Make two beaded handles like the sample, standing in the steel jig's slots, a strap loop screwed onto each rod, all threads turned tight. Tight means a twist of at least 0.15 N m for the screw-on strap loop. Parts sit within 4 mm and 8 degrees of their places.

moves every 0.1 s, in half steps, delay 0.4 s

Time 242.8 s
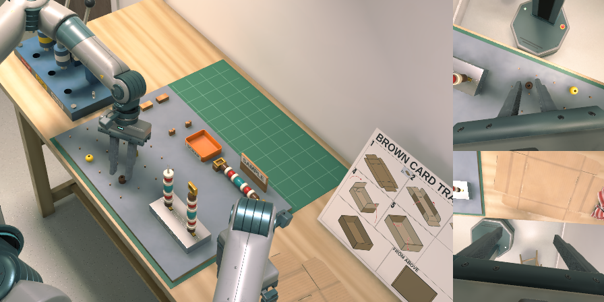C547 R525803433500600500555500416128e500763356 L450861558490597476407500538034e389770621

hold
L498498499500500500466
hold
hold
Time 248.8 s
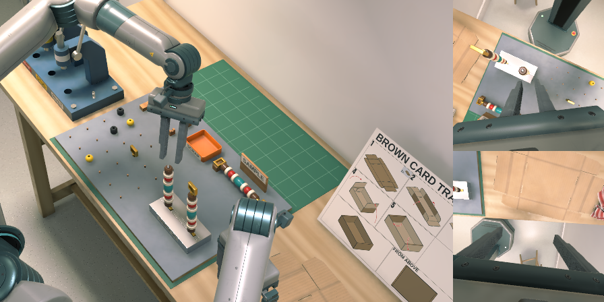C547 R526803433500600500555500416128e501762356 L482824547494597477403500526029e412750605

L424578595521418506500e439504533
L422578595519422507500e444510530
L423574591516430509497e449514527
L433564577511448505500e454520525
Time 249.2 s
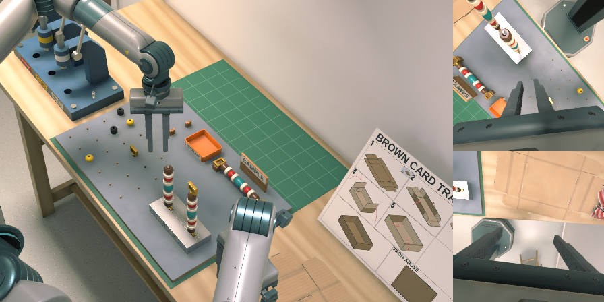C547 R525803433500600500555500416128e500762356 L472836564502599488402500481027e398750613

L446550560507468504500e464520519
L467530539
hold
L492504506
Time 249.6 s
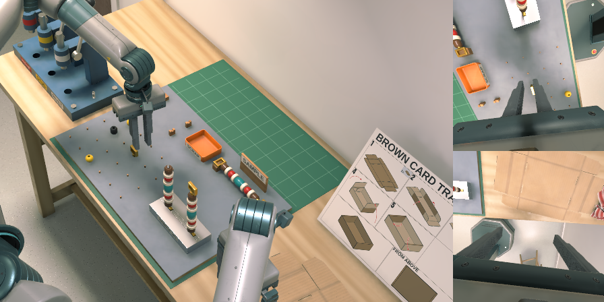C547 R525803433500600500555500416128e500762356 L460848579501600498417500444024e388752618

hold
hold
hold
hold
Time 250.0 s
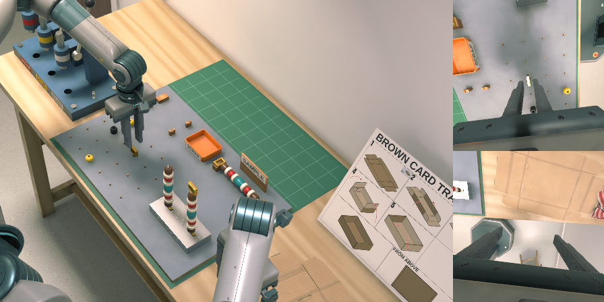C547 R525803433500600500555500416128e500762356 L456852583500600500421500439024e385753620

hold
L500528500
L500556500
L500564500
L499546502
L499522502
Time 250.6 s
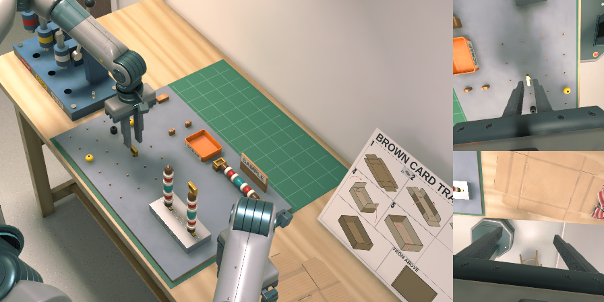C547 R525803433500600500555500416128e500762356 L456853583500600500421500439024e385754620

L498508499501500498477
hold
hold
hold
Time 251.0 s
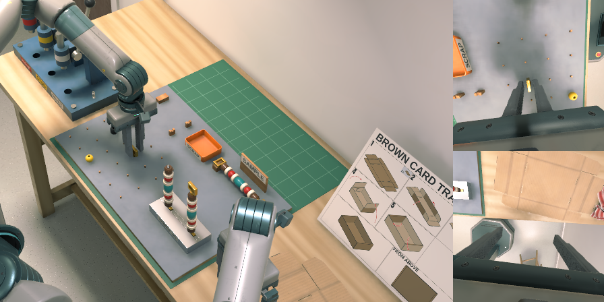C547 R525803433500600500555500416128e500762356 L456862584500600500421500439024e387759620

L498494501
L498470499
L499440498500496500500e493464496
L507410483500484500500e501446488
L513394466499466502500e512434480
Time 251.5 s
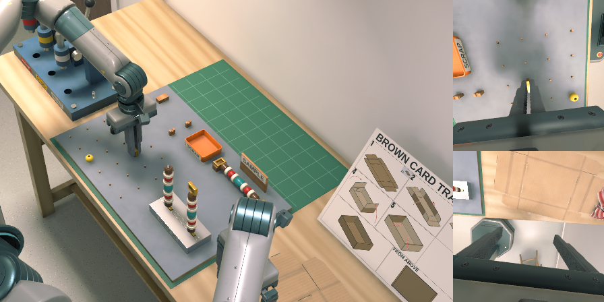C547 R525803433500600500555500416128e500762356 L456862583500600500421500439008e387759620

L522396450499444502500
L529408440500428500500
L533420434500416500500
L536428431500412500500e551442456
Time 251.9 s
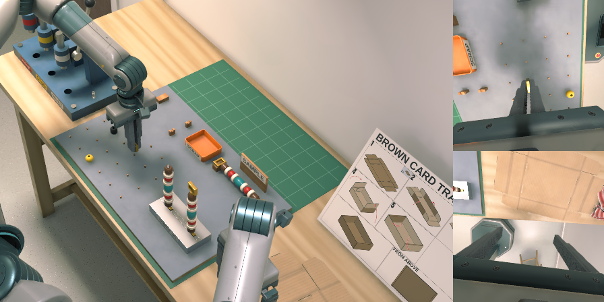C547 R525803433500600500555500416128e500762356 L457853582501600500424501435008e386752619

L536434429500412500500e555444451
L537438425500412500500e554442446
L538440423498412499500e553444442
L538442423498410499500
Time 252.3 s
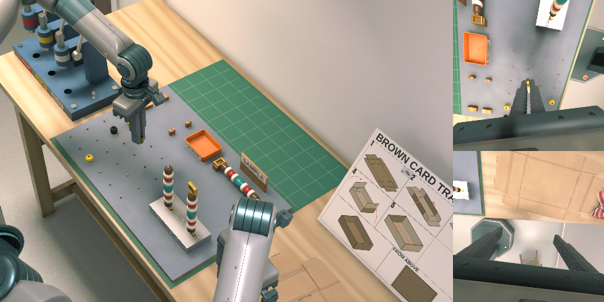C547 R525803433500600500555500416128e500762356 L463836571500600500462500408008e393742613

L538444423498410499500
L540444424501410498500
L541444420501412498500
L541442420501414498500
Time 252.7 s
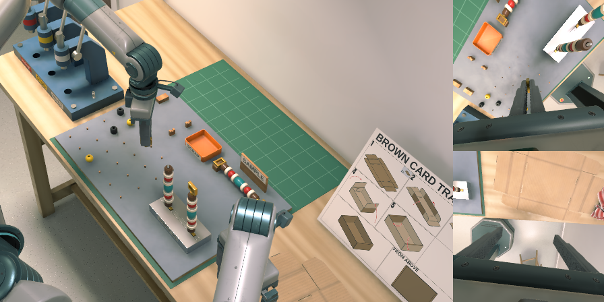C547 R525803433500600500555500416128e500762356 L469826559500600500511500401008e402732604

L541444418498426499500
L538452423498442499500
L530472438498464499500e540476438
L520494458
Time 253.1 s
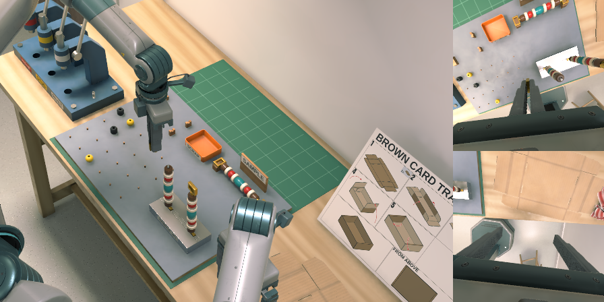C547 R525803433500600500555500416128e501762356 L476817546500600500558500418008e410723592

L510504478
hold
hold
hold
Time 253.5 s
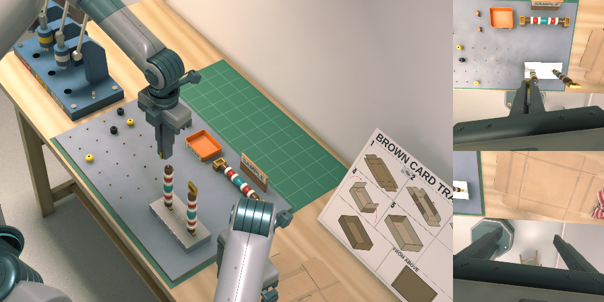C547 R525803433500600500555500416128e501762357 L482812536500600500577500436008e416717582

hold
hold
L496500499502498501500
L496502499
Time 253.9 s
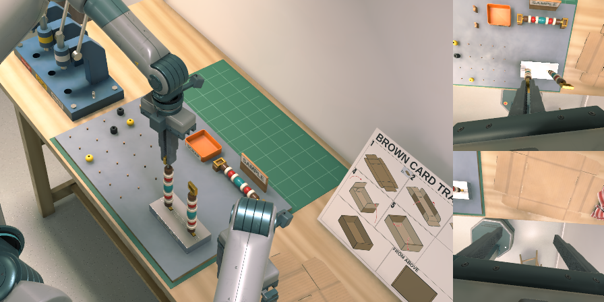C547 R525803433500600500555500416128e501762357 L483813534500600499577499437008e417717581

L494506500
L496510501
L496512501
L496514501
L496510499
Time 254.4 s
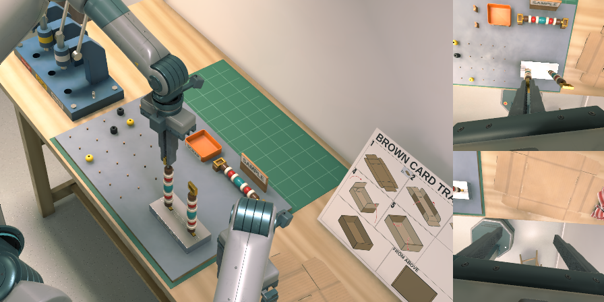C547 R525803433500600500555500416128e501762357 L483813534500600500578500437008e417717580

L496506499
L496498501
L498498501
L498498501
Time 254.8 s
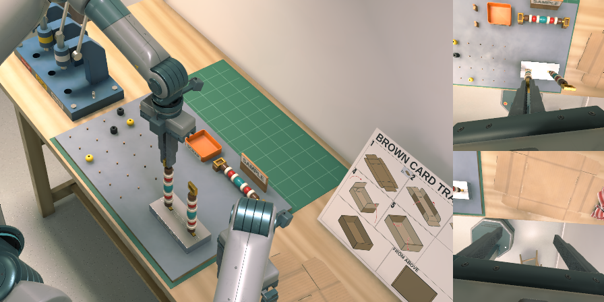C547 R525803433500600500555500416128e501762357 L483816534500600500578500437008e418718581

hold
hold
hold
L496498499500506500500
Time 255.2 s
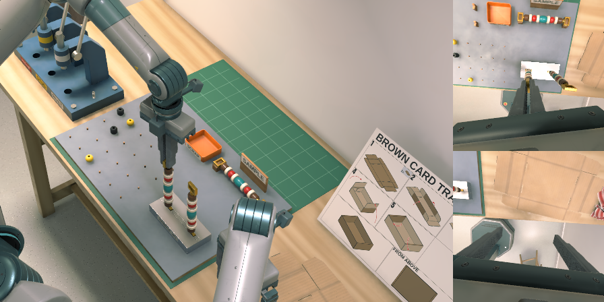C547 R525803433500600500555500416128e501762357 L483816534500600500578500437008e418718581

L496498499500536500500
L498498499500574500500
L498498501498610499500
L498498501498632499500
L496498501498644499500e510552532
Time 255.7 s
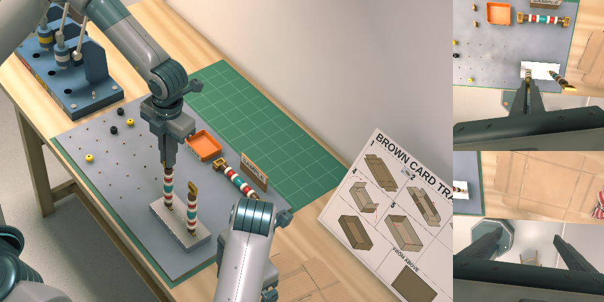C547 R525803433500600500555500416128e501762357 L483816534500600500575500434008e418719581

L496498501498648499500
L496498499500650500500
L498500499500650500500
L498500499500650500500e512546518
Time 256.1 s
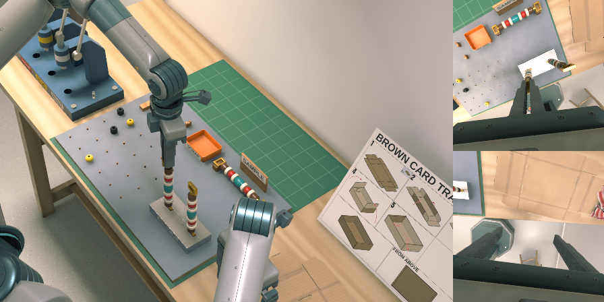C547 R525803433500600500555500416128e501762357 L483816534500600500516500401008e419726586

L498500501500648500500
L496498501498650499500
L496498501500650500500
L496498499500650500500e509542511
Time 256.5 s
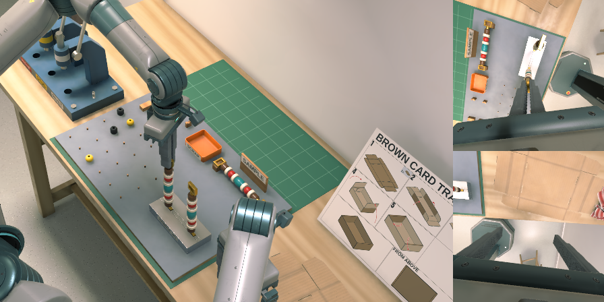C547 R525803433500600500555500416128e500762356 L483816534500600500429500430008e420734590

L498500499500650500500
L498500499500650500500
L498500501500650500500e511536505
L498500501500650500500
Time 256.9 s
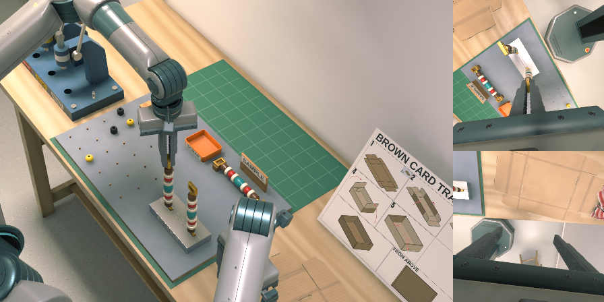C547 R525803433500600500555500416128e500762356 L483816534500600500400500497008e421741593

L496500501500648500500
L496500499500640500500
L496500499500622500500e508526502
L498500499500584500500
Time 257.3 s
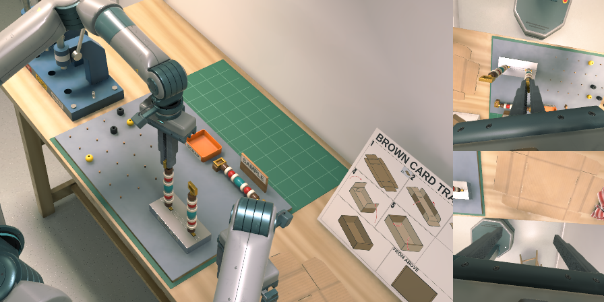C547 R525803433500600500555500416128e500762356 L483816534500600500440500580008e422746594

hold
hold
hold
hold
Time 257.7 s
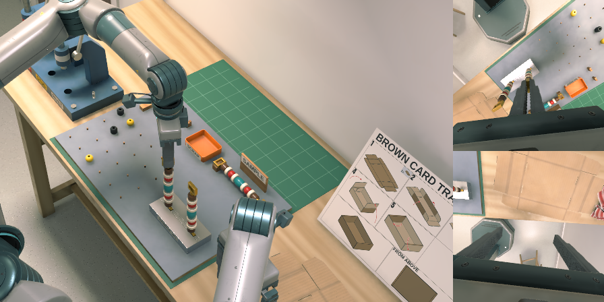C547 R525803433500600500555500416128e500762356 L483816534500600500495500600008e423751595

hold
L496500501500502500533
hold
hold
hold
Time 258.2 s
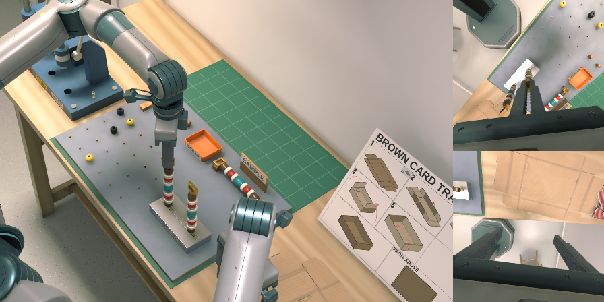C547 R525803433500600500555500416128e500762356 L483816534500600500502500600008e424751595

L498496501500478500500
L498496501500442500500
L498498501498404499500
L498498499498376499500e495476495
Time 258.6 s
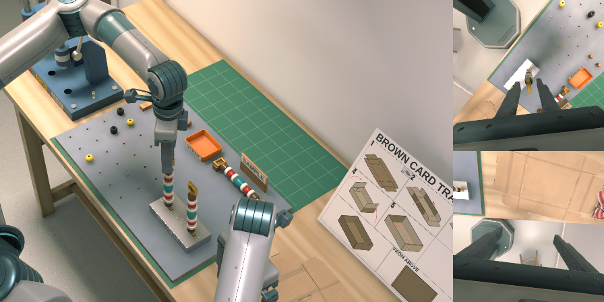C547 R525803433500600500555500416128e500762356 L483816534500600500503500600041e424751595

L496498501500360500500
L496498501500354500500
L496498501500350500500
L498498501498350499500e494468492
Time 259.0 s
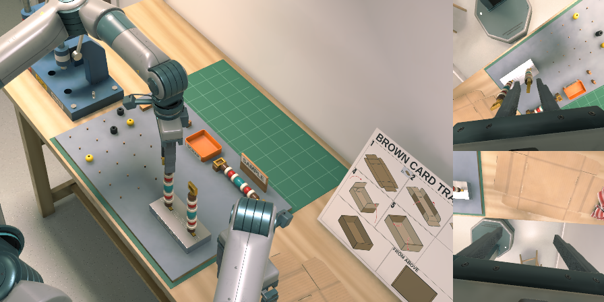C547 R525803433500600500555500416128e500762356 L483816534500600500461500592041e423749595

L498498501500350500500
L498498501500350500500
L496498499500350500500
L498498501501346498500e494460486
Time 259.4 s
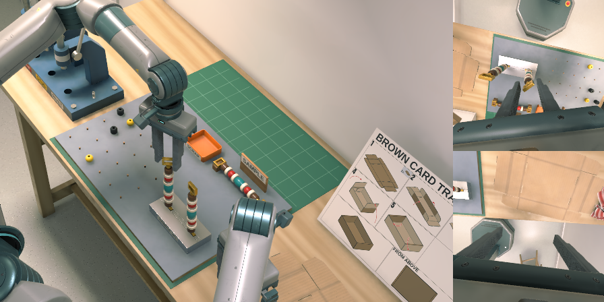C547 R525803433500600500555500416128e501762357 L483816534500600500405500533041e422744594

L498496499499344498500
L498498501498342499500
L496498501498344499500e494456478
L498498501500344500500
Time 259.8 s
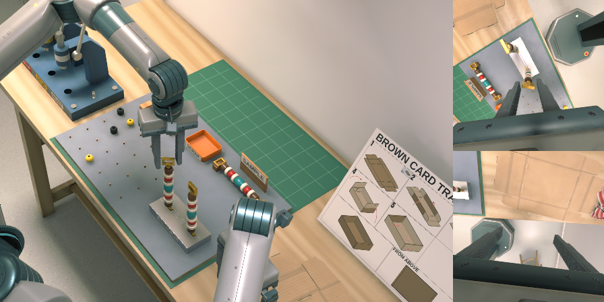C547 R525803433500600500555500416128e501762357 L483816534500600500413500450041e421737592

L498498499500342500500
L498498499500342500500e495450465
L496498501500342500500
L496496501500342500500
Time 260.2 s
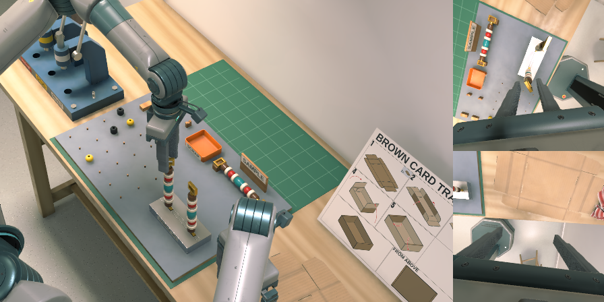C547 R525803433500600500555500416128e500762356 L483816534500600499485499401041e419730588

L496496501500346500500
L498498501500356500500
L498498501500376500500e498456456
L498498501500416500500
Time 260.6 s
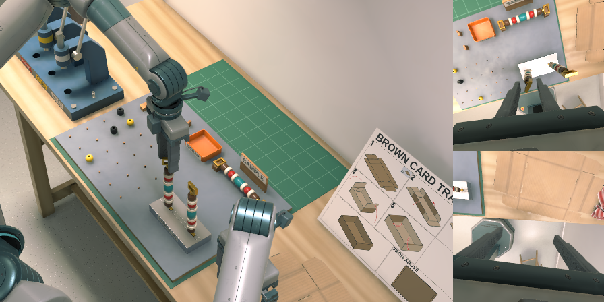C547 R525803433500600500555500416128e501762357 L483816534500600500575500434041e418721583

hold
hold
hold
hold
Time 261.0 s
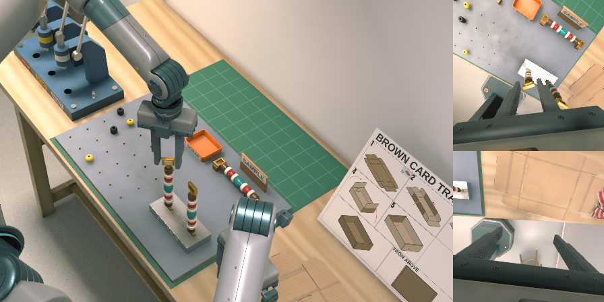C547 R525803433500600500555500416128e501762357 L483816534500600500600500494041e417713576

L498498501501500498460
hold
hold
L496498501500500500500
hold
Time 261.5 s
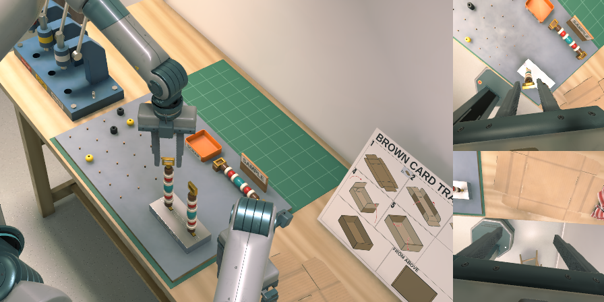C547 R525803433500600500555500416128e501762357 L483816534500600500600500497041e417712575

hold
hold
hold
hold
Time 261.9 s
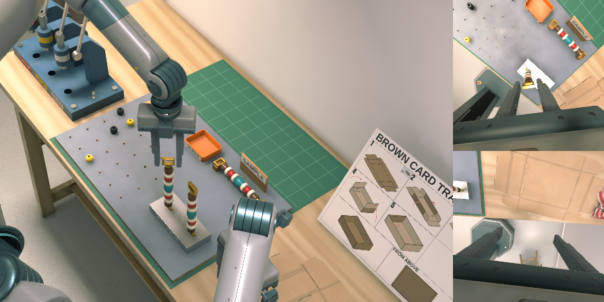C547 R525803433500600500555500416128e501762357 L483816534501600500600499497036e416712575

L498498501500524500500
L498498501500560500500
L498498501500602500500
L498500501500630500500
L496500499500648500500
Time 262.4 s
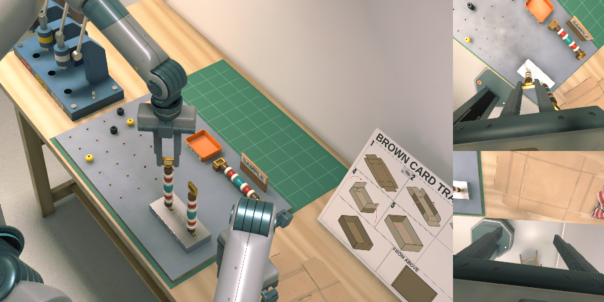C547 R525803433500600500555500416128e501762357 L483816534501600500600499495029e417712575

L496500501500654500500e512556539
L496500499500656500500
L498500501500656500500
L498500501502658501500
